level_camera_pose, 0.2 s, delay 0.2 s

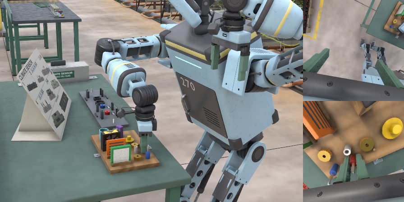R -4 722 1370, 0 100 0, -11 0 99, 14. L 234 352 1164, 0 100 0, -51 0 86, 110. Base. Camera 754, 1 36 93, 100 -4 0
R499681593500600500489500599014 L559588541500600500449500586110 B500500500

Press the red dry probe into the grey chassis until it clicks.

R498673594500600500489500599000
